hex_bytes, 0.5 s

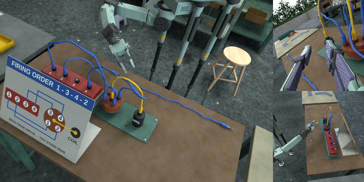R 51 708 756, 43 13 -89, -84 43 -34, 32. Base. Camera 1742, 10 76 64, 99 -13 0

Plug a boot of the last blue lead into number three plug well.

6BE8235C0B462EF5E6BAA800800800
